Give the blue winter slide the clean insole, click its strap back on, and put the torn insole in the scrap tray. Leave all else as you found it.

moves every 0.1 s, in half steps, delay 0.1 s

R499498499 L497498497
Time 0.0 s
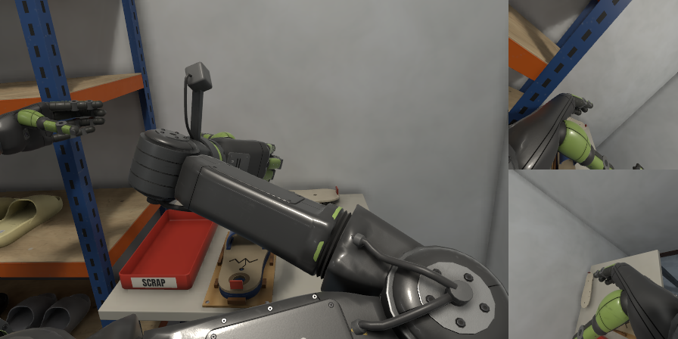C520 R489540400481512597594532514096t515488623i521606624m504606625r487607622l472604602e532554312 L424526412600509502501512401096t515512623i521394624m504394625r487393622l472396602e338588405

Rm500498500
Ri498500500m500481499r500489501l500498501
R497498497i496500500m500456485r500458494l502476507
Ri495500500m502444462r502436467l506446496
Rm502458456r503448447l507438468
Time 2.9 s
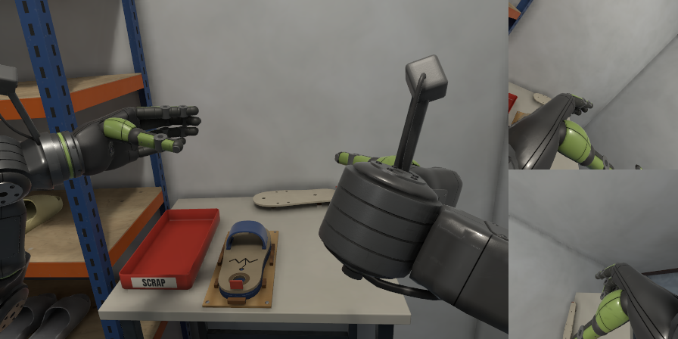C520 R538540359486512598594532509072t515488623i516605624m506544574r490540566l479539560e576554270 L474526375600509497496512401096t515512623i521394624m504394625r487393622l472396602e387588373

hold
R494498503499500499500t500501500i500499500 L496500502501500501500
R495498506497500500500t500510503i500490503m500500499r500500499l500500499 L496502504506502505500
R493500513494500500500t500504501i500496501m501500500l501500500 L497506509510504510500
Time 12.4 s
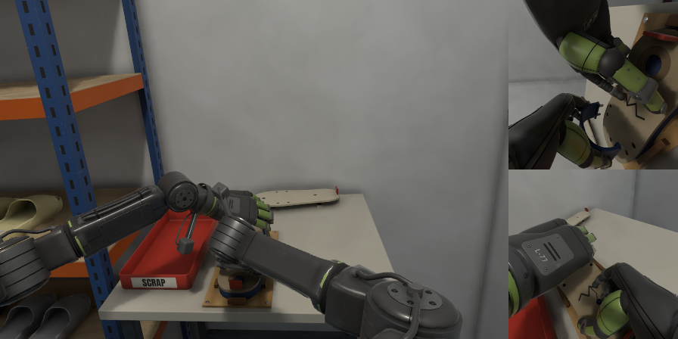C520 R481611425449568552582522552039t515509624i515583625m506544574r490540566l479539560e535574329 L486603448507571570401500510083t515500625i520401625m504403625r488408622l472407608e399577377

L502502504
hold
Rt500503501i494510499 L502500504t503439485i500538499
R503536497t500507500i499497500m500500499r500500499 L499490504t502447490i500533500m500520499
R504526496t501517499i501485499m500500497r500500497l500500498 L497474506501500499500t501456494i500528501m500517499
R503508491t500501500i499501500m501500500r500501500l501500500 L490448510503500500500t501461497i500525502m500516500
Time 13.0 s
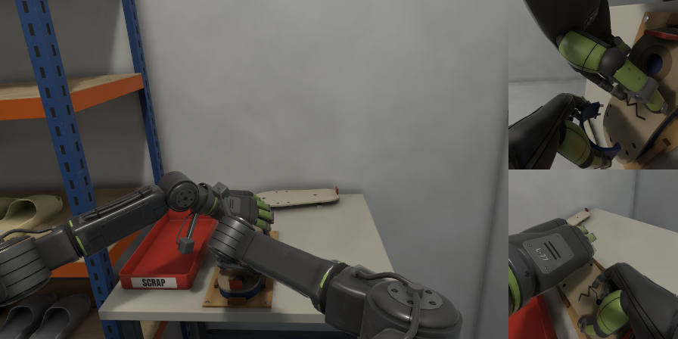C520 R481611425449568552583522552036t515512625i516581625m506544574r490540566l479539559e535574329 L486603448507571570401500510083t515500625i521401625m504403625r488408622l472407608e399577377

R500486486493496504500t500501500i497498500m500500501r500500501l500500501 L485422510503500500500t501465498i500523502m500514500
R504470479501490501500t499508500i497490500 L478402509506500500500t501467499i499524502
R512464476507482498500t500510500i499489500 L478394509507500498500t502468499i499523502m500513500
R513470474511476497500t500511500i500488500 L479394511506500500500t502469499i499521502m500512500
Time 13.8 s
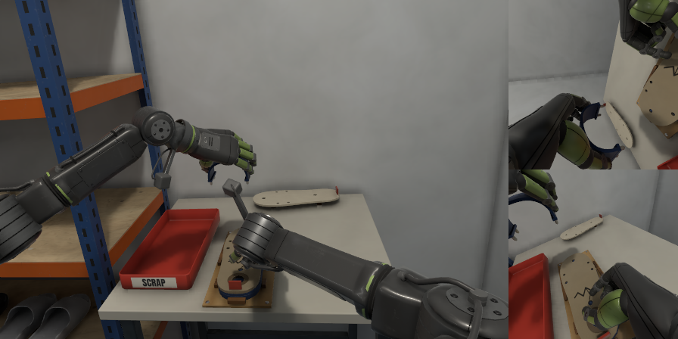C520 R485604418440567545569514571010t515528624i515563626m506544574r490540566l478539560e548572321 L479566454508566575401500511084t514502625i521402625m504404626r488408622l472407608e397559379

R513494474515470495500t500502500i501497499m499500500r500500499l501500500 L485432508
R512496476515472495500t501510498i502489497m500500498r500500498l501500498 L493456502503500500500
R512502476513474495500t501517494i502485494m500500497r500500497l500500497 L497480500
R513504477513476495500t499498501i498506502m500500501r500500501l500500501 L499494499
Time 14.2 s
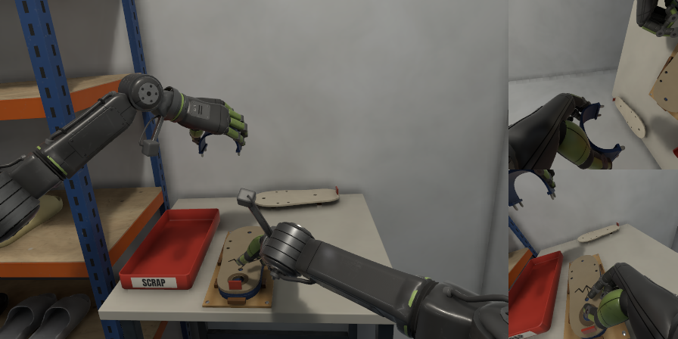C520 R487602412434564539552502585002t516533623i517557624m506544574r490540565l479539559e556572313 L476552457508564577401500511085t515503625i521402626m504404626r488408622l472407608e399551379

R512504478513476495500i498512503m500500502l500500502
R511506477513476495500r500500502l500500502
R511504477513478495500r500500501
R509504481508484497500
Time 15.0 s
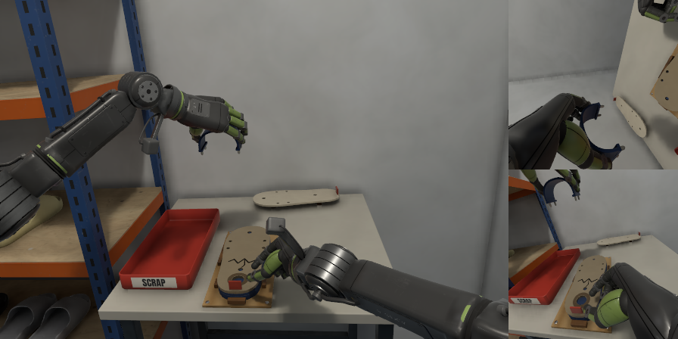C520 R492604405428563529527486595007t515531624i515563625m506544574r490540566l478539560e563569305 L476551457508563577401500511085t515503625i521402626m504404626r488408622l472407608e399550379

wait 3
L497496494
R497500497 L496494493
hold
L498496496
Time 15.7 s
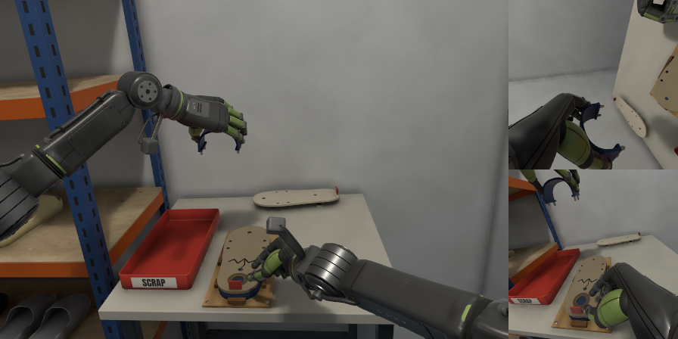C520 R491604405428563529527487595007t515531624i515563625m506544574r490540566l478539560e563569305 L475551456508563577401500511085t515503625i521402626m504404626r488408622l472407608e399550379

Lt503471500
R499498499
R496498499
R489504500
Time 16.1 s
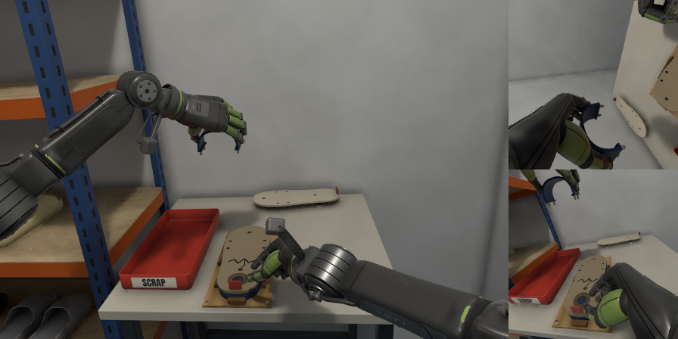C520 R491604405428563529527487595007t515531624i515563625m506544574r490540566l478539560e563569305 L475551456508563577401500511085t516503625i521402626m504404626r488408622l472407608e398550379

R480510501
R470520502
R465526502t500505500i500496500
R466524501 Lt500471500
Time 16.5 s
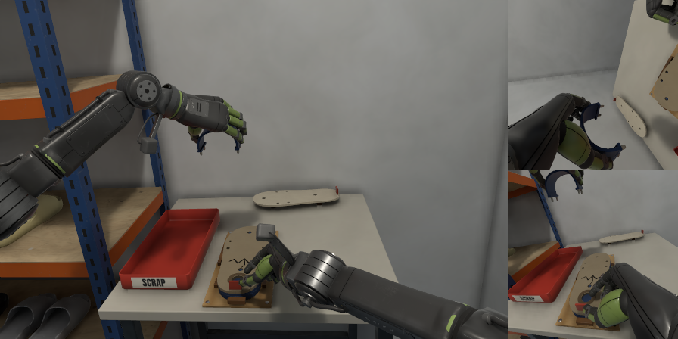C520 R487608405428563529527487595007t515531624i515563625m506544574r490540566l478539560e561573307 L475551456508563577401500511085t516503625i521402626m504404626r488408622l472407608e398550379

R475518501t500505500i500496500
R484510499t500505500i500496500
R494502497500498500500t500505500i500496500
R499498499t500505500i500495500
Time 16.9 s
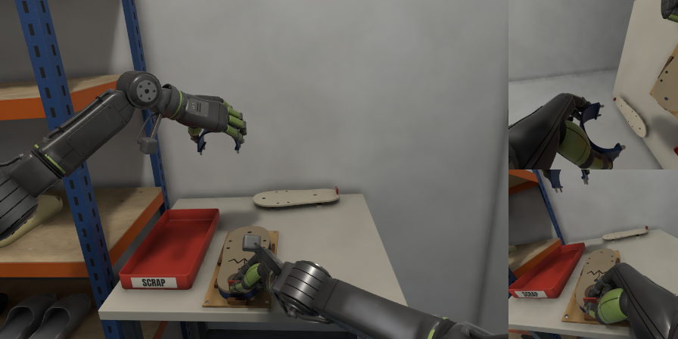C520 R482612406428563529527487595000t515537625i516557625m506544574r490540566l478539560e558579309 L475551456508563577401500511085t516503625i521402626m504404626r488408622l472407608e398550379

Rt500505500i501495500
Rt501508497i501493497
Rt503523490i504479490m500500497r500501498l500500498
Rt505536479i507467479r500500497l501500497
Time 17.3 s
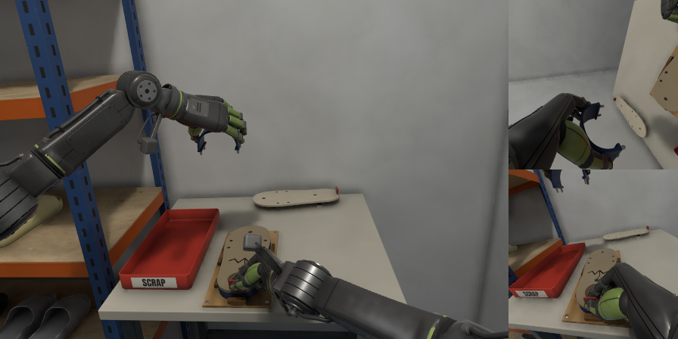C520 R482611406427563528526487596000t515540625i516555626m506544574r490540566l478539560e558578309 L475551456508563577401500511085t516503625i521402626m504404626r488408622l472407608e398550379

Rt505539477i508463476m500500497
R500494497501502499500m500500497r500500497l501501497
R500488497t505537478m500500497r500500497 Lt499472500i500519502m500509500
R500478497503502500500m500500497l501500498
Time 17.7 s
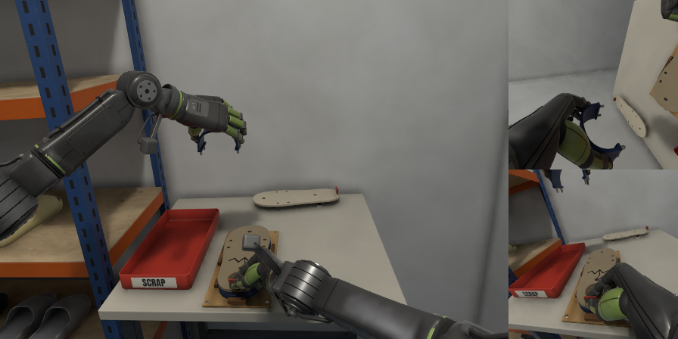C520 R482611406428563529527486595000t515543624i517555625m506544570r490540562l479540556e558578309 L475551456508563577401500511085t516503625i521402626m504404626r488408622l472407608e398550379

R499464499504504501500m500500497r500500497l500500498
R497452497
R498446496503502500500m500500497r500501497l500500498
R500452497
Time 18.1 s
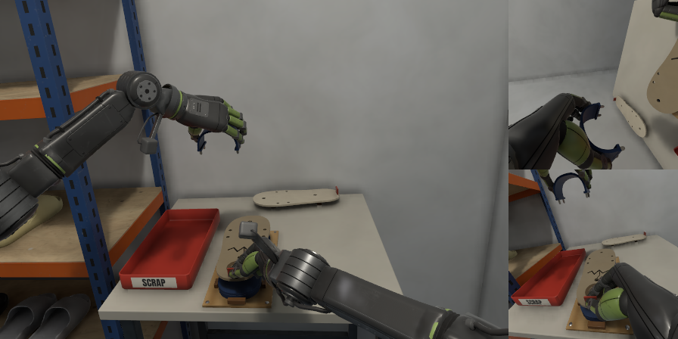C520 R482603406428562532529485595000t515543624i517555625m506544567r490540559l479540554e558577309 L475551456508563577401500511085t514503624i521402626m504404626r488408622l472407608e398550379

R499466499m500500497r500501498l500501498e503472506
R499482499
Lt502472501
Rt506537478m500501499r499501499l500501499
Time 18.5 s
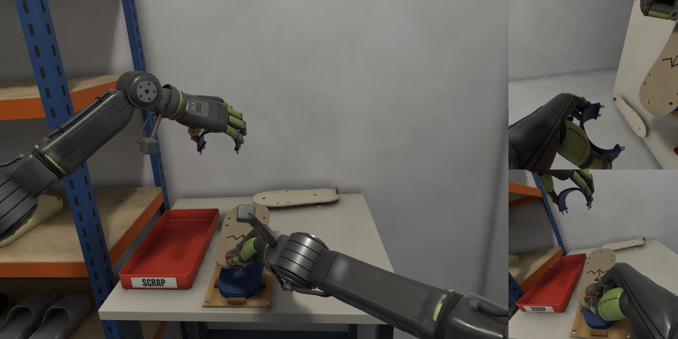C520 R482598406429562532529484594000t515543624i517555625m506544564r490541557l478541552e559572309 L475551456508563577401500511085t514503624i521402626m504404626r488408622l472407608e399551379

hold
R496498499
R485498505500500497500r500502499
R469498512498500496500
R444498524498500493500
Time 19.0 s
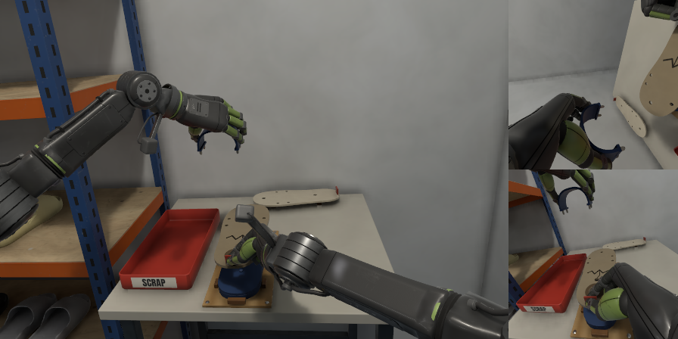C520 R481598406429563532529484595000t515543624i517555625m506545563r490542556l478542551e558572310 L475551456508563577401500511085t514503625i521403626m504404626r488408622l472407608e399551379

R422498533497500492500 Lt503471500
R408496540498500490500
R405496542498500490500
R405496542497500489500
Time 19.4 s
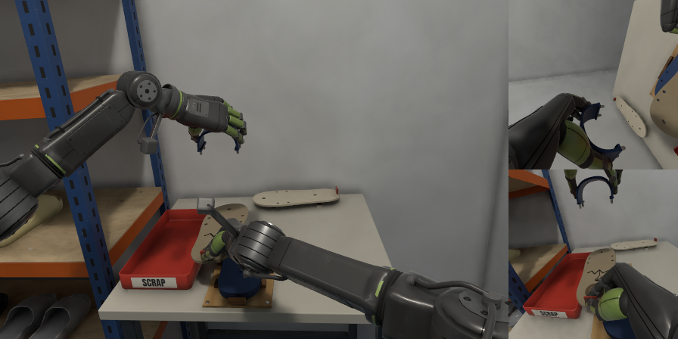C520 R466598413433567530527485595000t515543624i517555625m506545563r490543556l478542551e547571322 L475551456508563577401500511085t515503625i521403626m504404626r488408622l472407608e399551379

R406498541497500489500
R408500540498500490500
R415504538498502490500
R439520530500502492500
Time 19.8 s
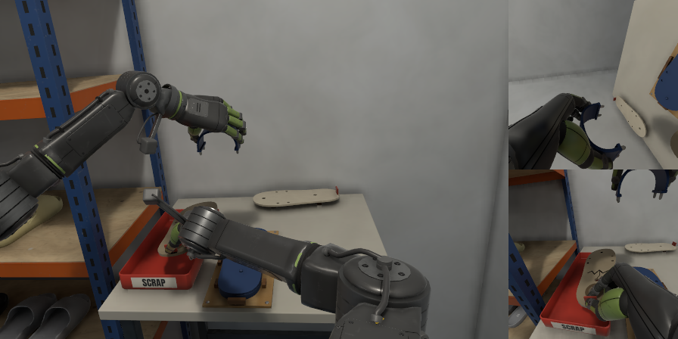C520 R445599423438573528525485596000t515543624i517554625m506545563r490543556l478542551e526568334 L475551456508563577401500511085t516503625i521402626m504404626r488408622l472407608e399551379

R460538522
R483552512501500499500
R497556506
R503548506
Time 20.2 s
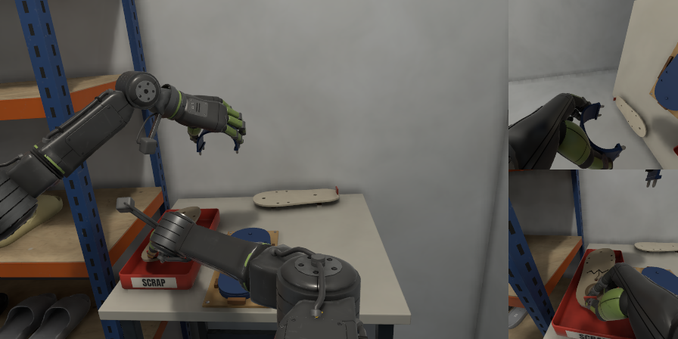C520 R435606429441576527525485596000t515543624i517554625m506545563r490543556l478542551e513571338 L475551456508563577401500511085t516503625i521402626m504404626r488408622l472407608e399551379

R503536506
R501522501
R501510499
R501504499
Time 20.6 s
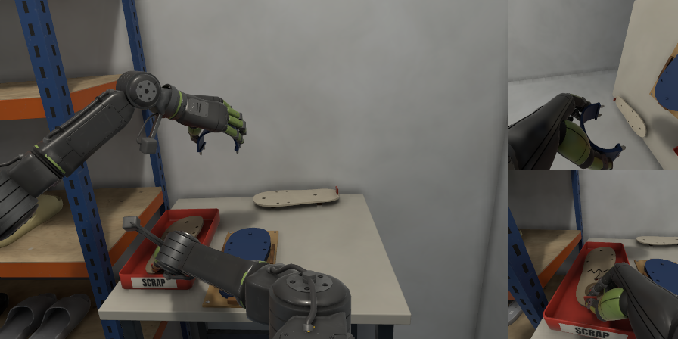C520 R436615430441576528525485596000t515543624i517554625m506545563r490543556l478542551e510576337 L475551456508563577401500511085t516503625i521402626m504404626r488408622l472407608e399550379

hold
hold
Lt500472500
Rt504529485i506470483
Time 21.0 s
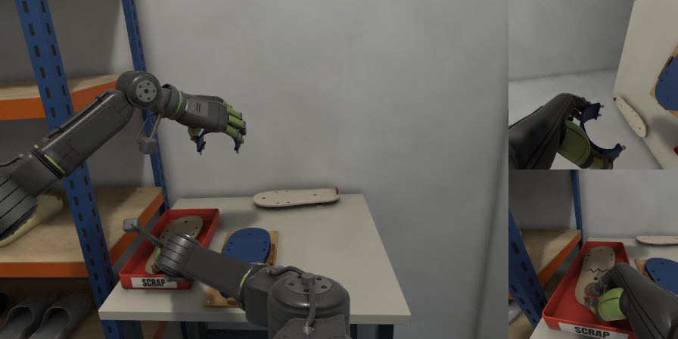C520 R436616430441576528525485596000t515543624i517554625m506545563r490543556l478542551e510576337 L475551456508563577401500511085t516503625i521402626m504404626r488408622l472407608e399551379

R501498499t501510496i501489496
R501498501t500499500i500501500
R501498501t500497500i500503500
R501496501t500496500i500505500
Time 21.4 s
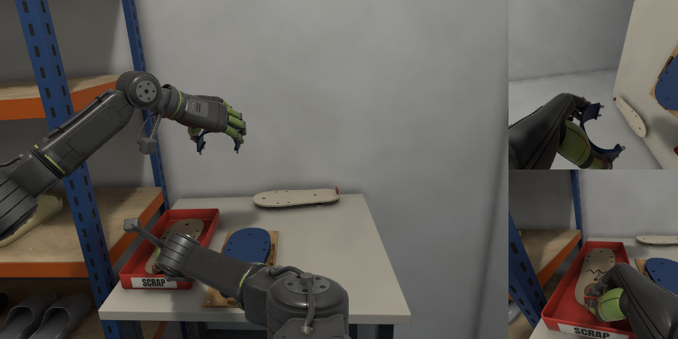C520 R436616431441576528525485596000t515540624i516556626m506545563r490543556l478542551e510576337 L475551456508563577401500511085t515503625i521403626m504404626r488408622l472407608e399551379

R501492501t500492500i499506500m500498503r500498504l500499504
R501488499m500499504r500499503l500499503
R501472496i499502500m500499508r500498507l501498506
R503454497r500499504l500500503
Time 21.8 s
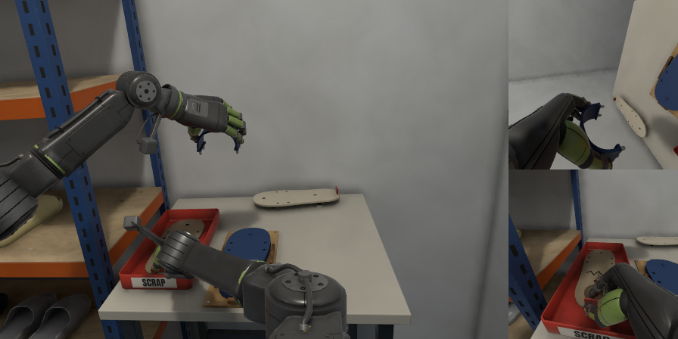C520 R436615431441576528525485596005t515533624i515562625m506544566r490542559l478541554e509575337 L475551456508563577401500511085t515503625i521403626m504404626r488408622l472407608e399551379

R501432499i500499500m500500503r500500504l500500503
R500424497m500500502r500500502l500500502
R500434497m500500502r500500502
R500454497r500500502
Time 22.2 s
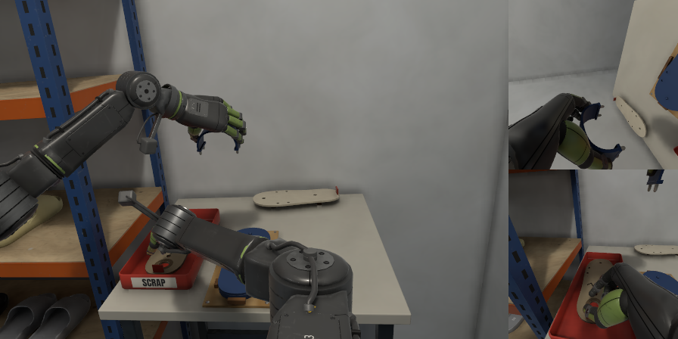C520 R436601432441576528525485595005t515532624i515562626m506543571r490541564l478540558e511568338 L475551456508563577401500511085t515503625i521403626m504404626r488408622l472407608e399551379

R500476497m500500502r500500502l501500501
Rr500499501
Rr500499501
Rl500499501
hold
Lt502472500
R504496496
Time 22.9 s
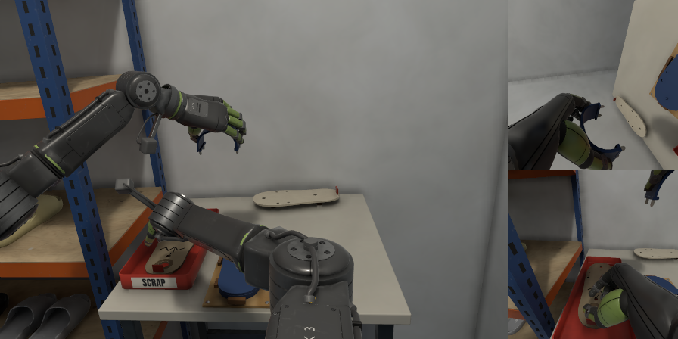C520 R436597432441576528525485596005t515532624i515561625m506543574r490540566l479539560e511565339 L475551456508563577401500511085t515503625i521403626m504404626r488408622l472407608e399551379

hold
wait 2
R503498497
Rt500496502i500507502m499500505
Rt500482503i501520503m499504521
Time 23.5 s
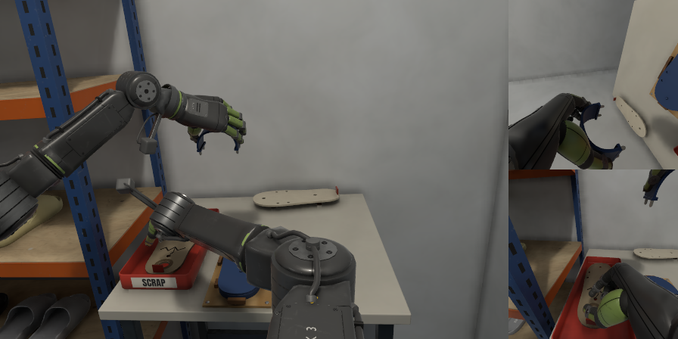C520 R436597431441576528525485596005t515532624i515562626m506543574r490540566l478539560e512565339 L475551456508563577401500511085t515503624i521403626m504404626r488408622l472407608e399551379

Rt500467501i503533501m498525543
Rt500462497i507535497m498548544
Rt500472496i506525496m500551530
Ri505513497m502538509
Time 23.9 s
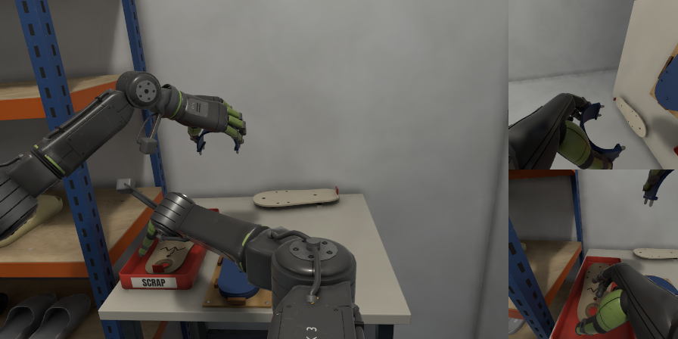C520 R436597431441576528525485596074t515497625i520598626m504575622r490540566l478539560e512565338 L475551456508563577401500511085t515503624i521403626m504404626r488408622l472407608e399551379

Rm502522501
hold
hold
hold
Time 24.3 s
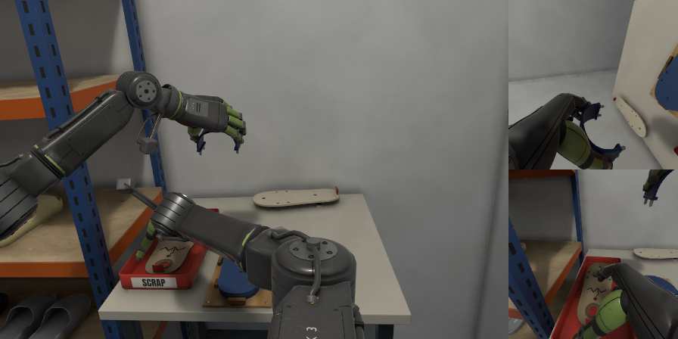C520 R436597431441576528525485596096t515488623i523606624m506606626r490540566l478539560e512565338 L475551456508563577401500511085t515503624i521403626m504404626r488408622l472407608e399551379

hold
R515498492499502499500t500505501i500496501m500498499 L499494483
R536498488496502496500i500495501m500495499 L500490465500500497500
R566498480496504493500m500495500 L499484436500500494500
R588500473494506489500 L497478412498500493500
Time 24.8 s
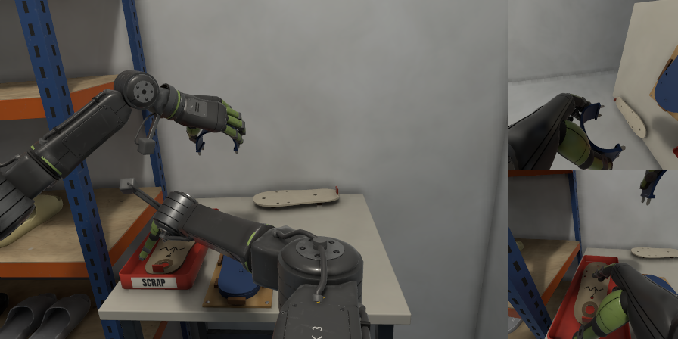C520 R440597430442577527526486596096t515492624i523602625m506604625r490540566l478539560e515564338 L475550453509563577401501511085t515503624i521403626m504404626r488408622l472407608e396551379

R602502470494506486500 L495474397498502493500
R605502470493506487500 L495472391498502493500
R607502471493506487500 L497474390497500492500e459496494
R605502470493506487500 L497474390497500492500
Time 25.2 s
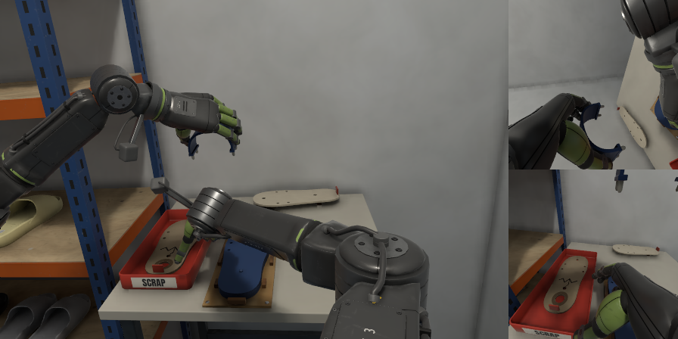C520 R461598425451583526529487595093t515493624i523601625m506601625r490540566l478539560e531561333 L474546433513563576401506512085t515503624i521403626m504404626r488408622l472407608e385553378

R607502468493506487500 L495474388498500493500
R607502468493506487500 L495474388498502493500
R607502471491506486500 L498472388497502492500
R605504473491506486500 L497472390497500492500
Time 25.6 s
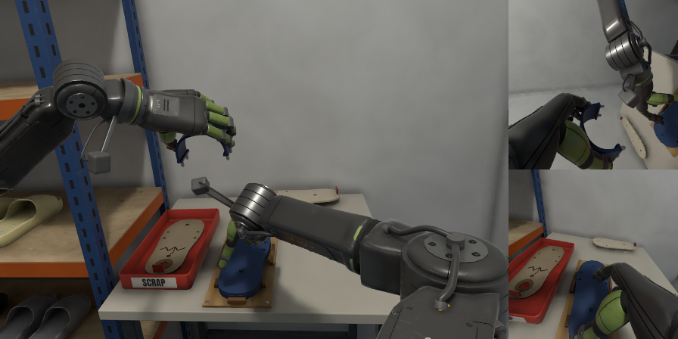C520 R484599418460588524533489594093t515493624i523601625m506601625r490540566l478539560e545558324 L473541409517563576401512512085t515503624i521403626m504404626r488408622l472407608e379552377

R604502471494506486500 L497472390497500492500
R605502470494506486500 L495474391498502493500e504468496
R605502470493506487500 L496478405497502494500
R605504470493506487500 L496482425497500494500
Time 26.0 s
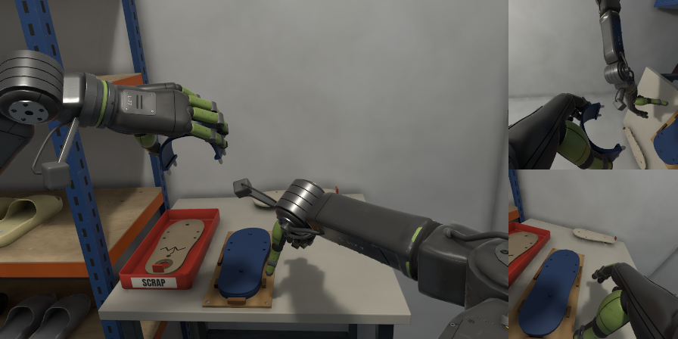C520 R507601413470593521536491593093t515493624i523601625m506601625r490540566l478539560e555556315 L472536386521563575402518512085t515503624i521403626m504404626r488408622l472407608e379546376

R604502471493508487500e531488461 L499488455
R604504471491508486500e527484462 L499494480i499520501
R602502473494506486500
R602502473494506486500 L499498499
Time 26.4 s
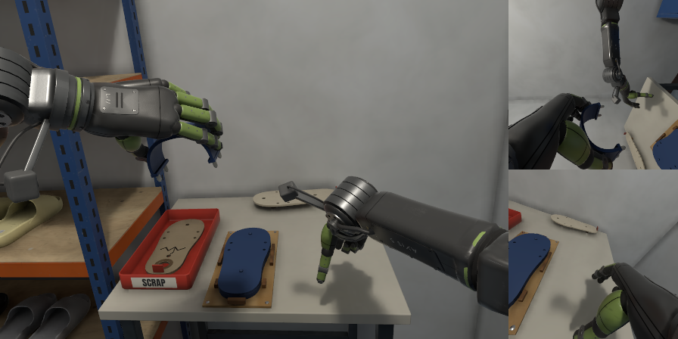C520 R530602406480597516540493591093t515493624i523601625m506601625r490540566l478539560e563553306 L472534375523563574403521512085t515503624i521403626m504405626r488408622l472407608e381542376

R604502471493506487500
R604502471493506487500
R604502471494508486500
R604502471492508485500
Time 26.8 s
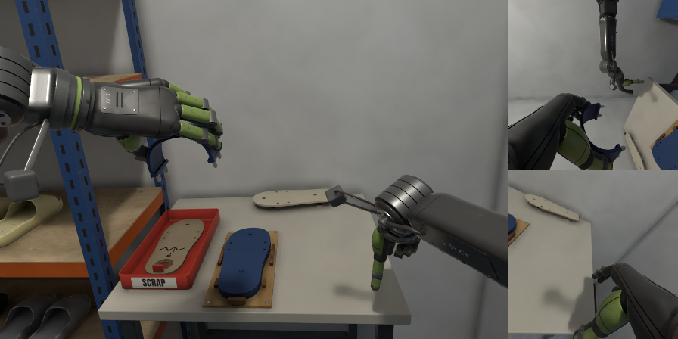C520 R553603400490599512543493590093t515493624i523601625m506601625r490540566l478539560e568553298 L472534375523563574403521512085t515504624i521403626m504405626r488408622l472407608e381542376

R598502472491506486500
R593502475493506487500
R572502479495506490500
R546502486498504493500
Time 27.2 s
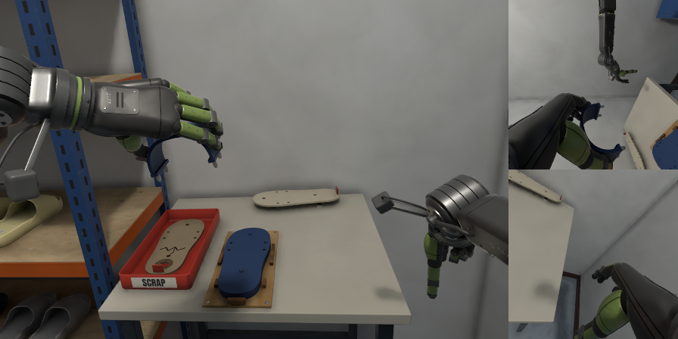C520 R575604394500600507547494588093t515493624i523601625m506601625r490540566l478539560e570553292 L472534375523563574403521512085t515504624i521403626m504405626r488408622l472407608e381542376

R521498492
hold
hold
hold
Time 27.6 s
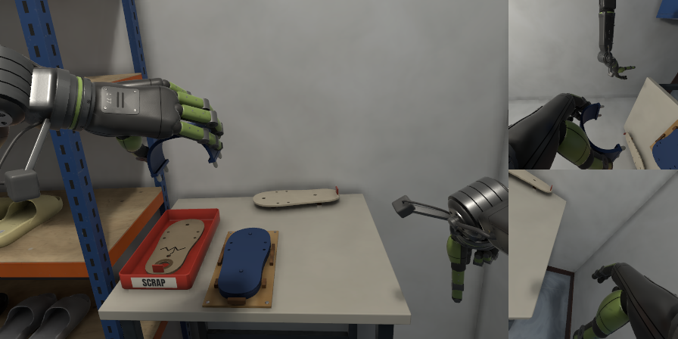C520 R582605392503600506549493587093t515493624i523601625m506601625r490540566l478539560e571554291 L472534375523563574403521512085t515504624i521403626m504405626r488408622l472407608e381542376

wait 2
R494498500
R493496502
L496498499
hold
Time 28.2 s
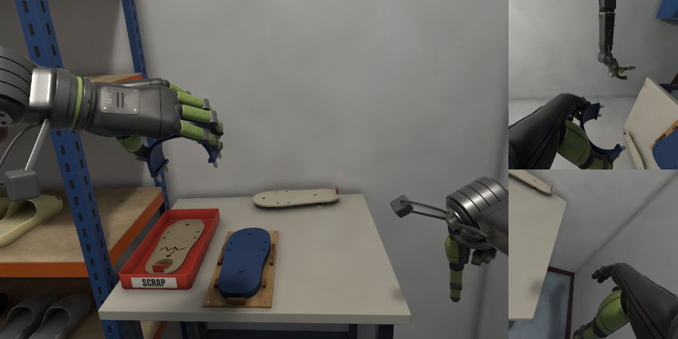C520 R581605393503600506548493587093t515493624i523601625m506601625r490540566l478539560e571554291 L472534375523563574403521512085t515504624i521403626m504405626r488408622l472407608e381542376

hold
hold
B502500501
B508498507
B517496517
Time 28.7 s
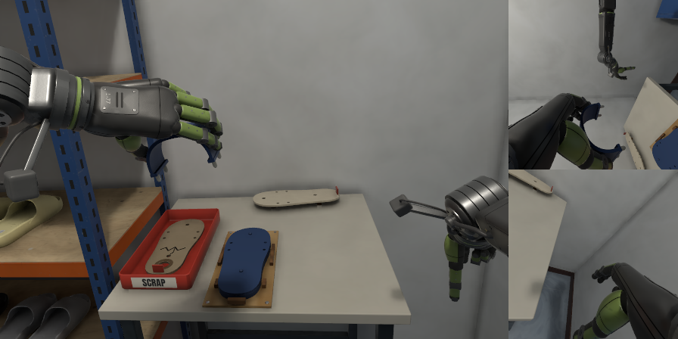C520 R581604393503600506548493587093t515493624i523601625m506601625r490540566l478539560e571553292 L472533375523563574403521512085t515504624i521403626m504405626r488408622l472407608e381542376

B528494528
B537493537
B545491545
B552490551
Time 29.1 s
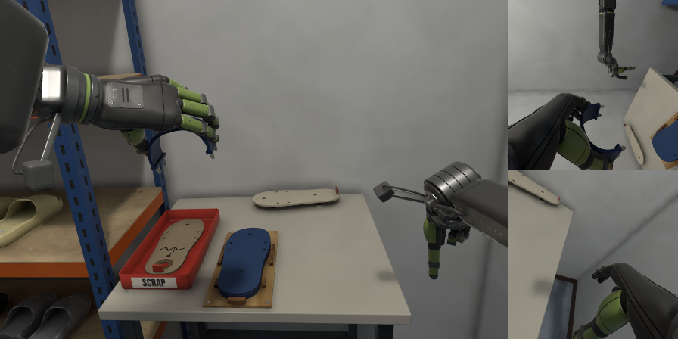C520 R578604408503600507543493590093t515493624i523601625m506601625r490540566l478539560e575554311 L470533383518563575402521506085t515504624i521403626m504405626r488408622l472407608e379543381

B557489555
B559489557
B559490558
Lt500472501 B557490557
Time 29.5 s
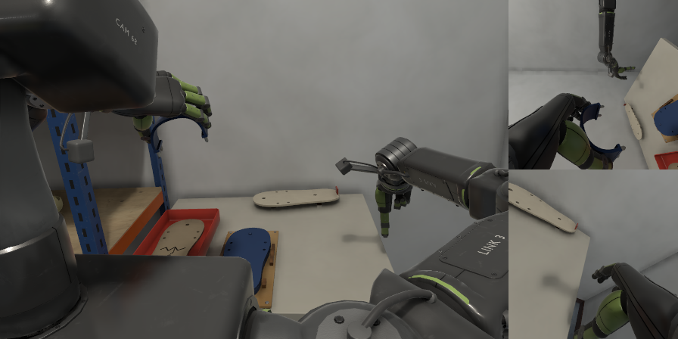C520 R565605453501600507527493596093t515493624i523601625m506601625r490540566l478539560e579554352 L463534410505564577403521489085t515504624i521403626m504405626r488408622l472407608e374543390

B555490555
B549491549
B542492542
B534493534
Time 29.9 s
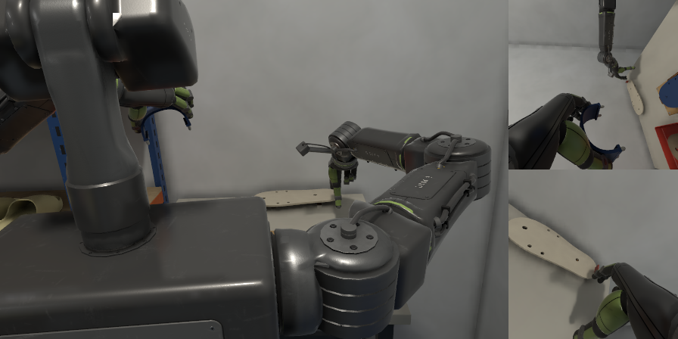C520 R546605492501600507511493599093t515493624i523601625m506601625r490540566l478539560e575553394 L452534433492564577406521473085t515504624i521403626m504405626r488408622l472407608e367542398

B525494525
B515497514
hold
hold
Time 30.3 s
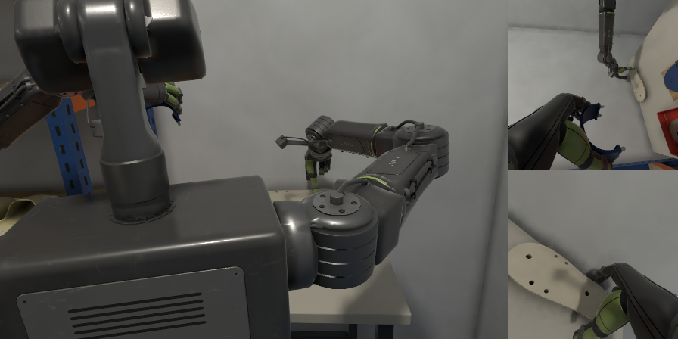C520 R534605509500600507503493600093t515493624i523601625m506601625r490540566l478539560e572553414 L445534443486564576408521466085t514504624i521403626m504405626r488408622l472407608e364542401

hold
hold
hold
hold
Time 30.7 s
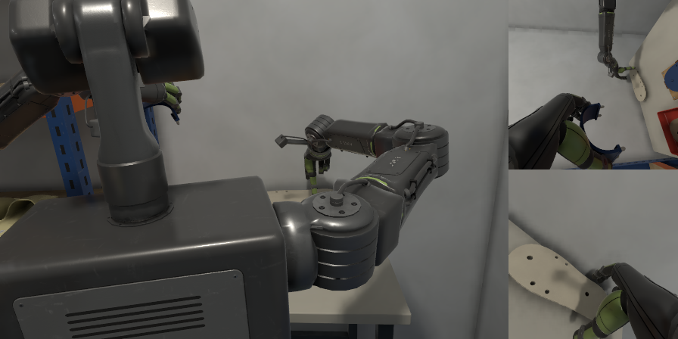C520 R534604508500600507503493600093t515493624i523601625m506601625r490540566l478539560e571553414 L445533442486563576408521466085t514504624i521403626m504405626r488408622l472407608e364542401

hold
hold
Lt502471501
hold
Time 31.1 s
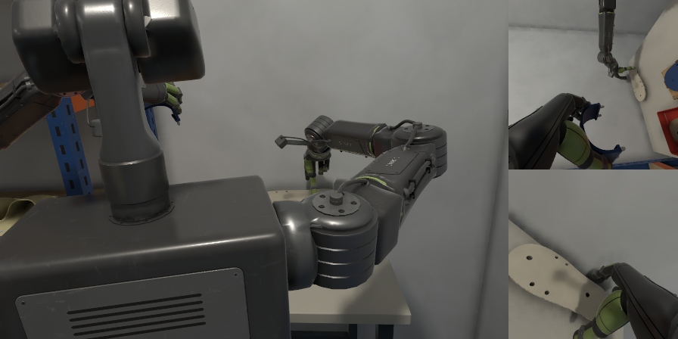C520 R534605509500600507503493600093t515493624i523601625m506601625r490540566l478539560e571553414 L445534443486564576408521466085t514504624i521403626m504405626r488408622l472407608e364542401

R497498500t500495499i500505499m500505500
R497502503
R495504509
R492508514501498501500
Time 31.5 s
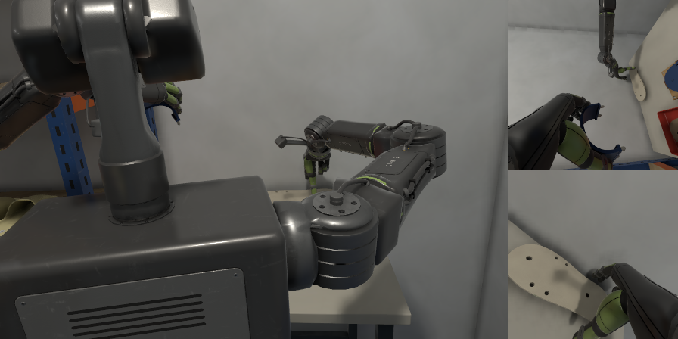C520 R534605509500600507503493600096t515489623i523605624m506605626r490540566l478539560e571554414 L445534443486563576408521466085t515504624i521403626m504405626r488408622l472407608e364542401

R489512520503496500500
R489518523
R491520522501498499500
R492522514
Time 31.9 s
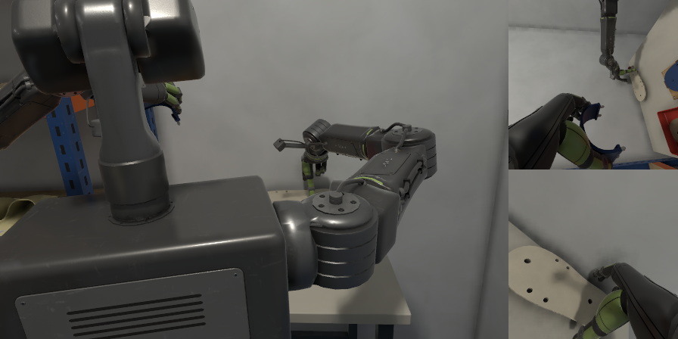C520 R532608514500600508501492600096t515488623i523606624m506606625r490540566l478539560e567555417 L445534443486563576408521466085t515504624i521403626m504405626r488408622l472407608e364542401

R495526506501498501500
R499528501
R500526500
R499518499
